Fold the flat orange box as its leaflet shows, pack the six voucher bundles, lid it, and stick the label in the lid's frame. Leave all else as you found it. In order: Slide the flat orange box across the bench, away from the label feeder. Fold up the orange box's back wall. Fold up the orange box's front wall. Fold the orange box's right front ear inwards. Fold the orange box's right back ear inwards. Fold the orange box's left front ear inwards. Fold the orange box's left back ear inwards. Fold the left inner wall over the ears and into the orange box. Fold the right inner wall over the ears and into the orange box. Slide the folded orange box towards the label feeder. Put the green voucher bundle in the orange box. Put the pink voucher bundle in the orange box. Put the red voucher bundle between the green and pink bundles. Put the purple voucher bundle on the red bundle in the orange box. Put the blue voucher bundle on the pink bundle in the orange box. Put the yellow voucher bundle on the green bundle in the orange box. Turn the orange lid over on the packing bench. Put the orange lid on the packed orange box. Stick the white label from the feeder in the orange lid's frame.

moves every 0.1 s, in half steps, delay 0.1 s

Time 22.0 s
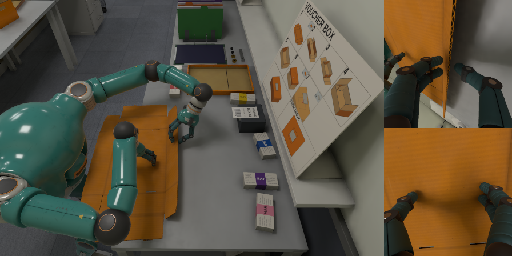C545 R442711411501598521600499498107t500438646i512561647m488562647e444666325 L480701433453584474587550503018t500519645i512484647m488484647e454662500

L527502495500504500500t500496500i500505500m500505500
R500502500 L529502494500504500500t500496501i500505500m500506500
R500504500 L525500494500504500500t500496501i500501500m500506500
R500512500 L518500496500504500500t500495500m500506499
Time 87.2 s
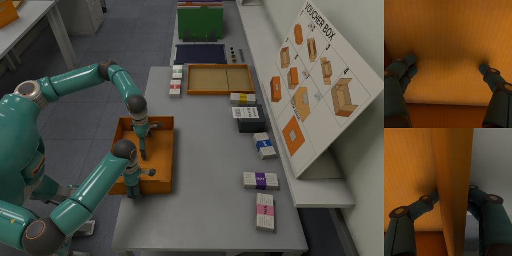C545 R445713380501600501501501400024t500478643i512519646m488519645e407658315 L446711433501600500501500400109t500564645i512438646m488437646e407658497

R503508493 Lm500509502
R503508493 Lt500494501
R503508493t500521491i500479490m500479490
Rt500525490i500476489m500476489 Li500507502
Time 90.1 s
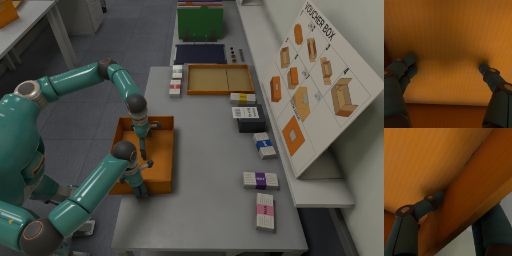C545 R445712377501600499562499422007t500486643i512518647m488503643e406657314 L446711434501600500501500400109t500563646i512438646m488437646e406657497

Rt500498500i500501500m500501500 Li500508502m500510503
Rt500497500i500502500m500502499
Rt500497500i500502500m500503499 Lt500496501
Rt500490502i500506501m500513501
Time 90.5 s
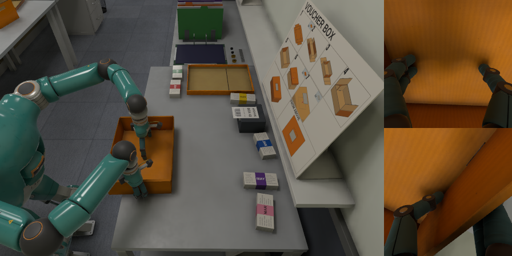C545 R445712377500600499564499424012t500484642i512522647m488505644e406657314 L446711434501600500501500400109t500563646i512437646m488437646e406657497

Rt500477503i500515500m500529502
Rt500464502i500526500m500532503
Rt500453499i500535497m500533501
Rt500449495i500540495m500530501
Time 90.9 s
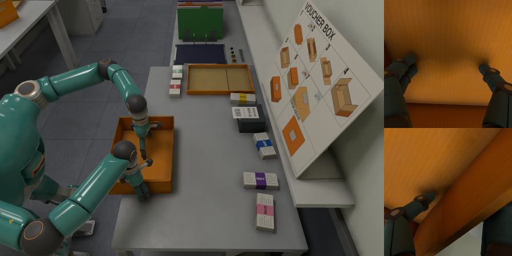C545 R445712378500600500566500425046t500469644i512535647m488529646e406657314 L446711434501600500501500400109t500563646i512438647m488438647e406657497

Rt500459492i500537493m500525500 Lt500496500
Rt500493500i500510499m500526499
Rt500512505i500493503m500521498
Rt500517505i500487504m500515497
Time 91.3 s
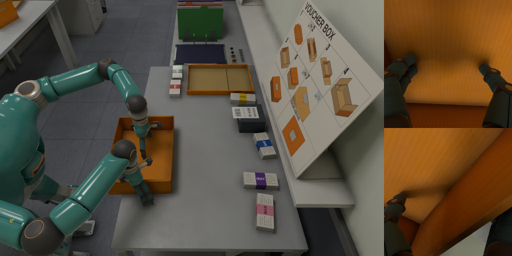C545 R445713379500600499567499426126t500419640i512576642m488558647e407657315 L446711434501600501501501400109t500564645i512438647m488438647e407657496

R503504501t500510503m500508498 L498526501i500507502
R503500498t500509502i500496501m500499500 L498522501494502501500
R503484498t500508502i500496501m500492502 L498504501t500495502m500509502
R503458501t500507502m500491502 L500476500
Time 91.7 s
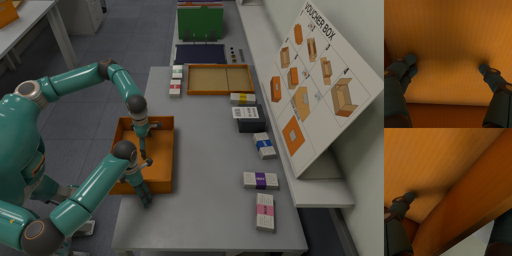C545 R445712378500600500567500426116t500434645i512564646m488571645e407657315 L446711434501600501501501400108t500563645i512438647m488438647e407657496

R501428502t500502501i500499501 L502436499t500498501
R498408501t500499500 L500400500t500503499i500497499m500497499
R488408507502506499500t500498499 L503398498497492499500t500504499i500494498m500493498
R473424517501516497500m500499500 L512414493496478500500m500493498
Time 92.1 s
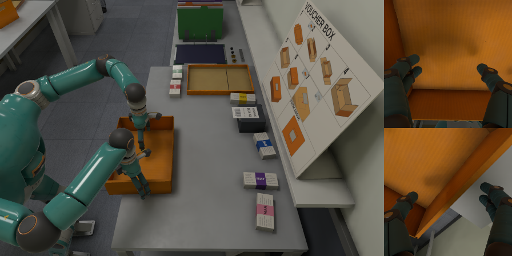C545 R445696379500600500566500425108t500438646i512562647m488563646e406651316 L446696434500600498501498400101t500561646i512442648m488444648e406652496

R452450528501528497500 L521442489495458503500m500495499
R430472542501542494500 L531468485494440501500
R414488552503550493500 L536488482492428503500i500499500
R409494555505554492500 L539496480492422503500
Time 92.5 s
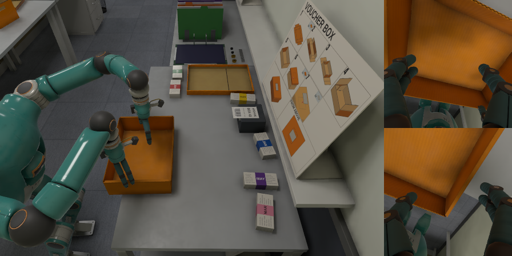C545 R433687386505600501546499411109t500437645i512562647m488563646e405644317 L452685431500600494536494407108t500563646i512438647m488438647e406646492

R407496556505556492500 L541500479492418503500
R407498556504554495500 L541500479491418501500
R416506558502548496500 L543504482491424501500
R432516564502540496500e509476563 L547510485492432503500
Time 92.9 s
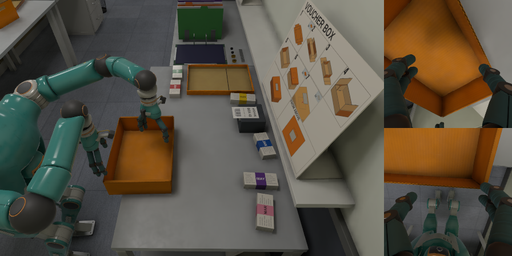C545 R414686398512599501509500400109t500437645i512562647m488562646e405639322 L460684426504599488582490444109t500563646i512437647m488438647e409646487

R456532561502528496500 L544526487494446501500
R481546552502514499500 L537546491497468499500
R501554535501506502500 L522558498499486498500
R513552518 L504556500e500520512
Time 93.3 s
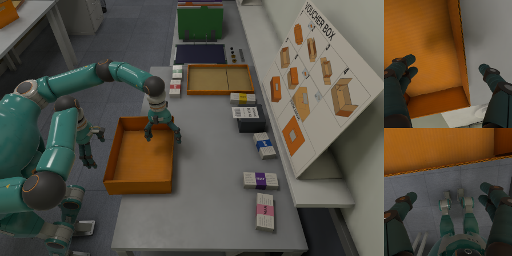C545 R406693410514599500492501400109t500437645i512562647m488562646e407637335 L469691424506599487596490474109t500563646i512437647m488438647e411648481

R522540505 L486540500500498500500
R529524501 L474522500
R531512500 L471510499
R532506501 L472502501
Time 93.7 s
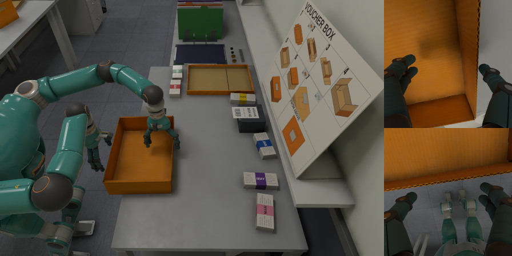C545 R411701411514599500491501400109t500437645i512562647m488562646e409643337 L466699424507599487596490476109t500563646i512437647m488438647e410651484

R530504507501500497500 L484500508
R531502519501500494500 L500500519
R535502533499500491500 L516502533
R541502547500502488500 L533502548
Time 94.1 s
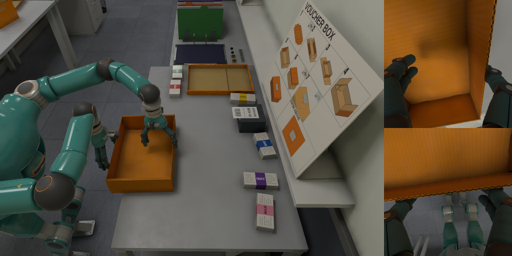C545 R417701414516599500492502400109t500437645i512562647m488562646e410644338 L464699426507599487596490476112t500567645i512437647m488438647e409651488

R545502557501502487500 L541502557t500495501
R545502557500502486500i500500499 L542502559t500494502
R540502548499502487500 L535502549t500493502
R528500534501502490500t500499501 L524502534t500493502
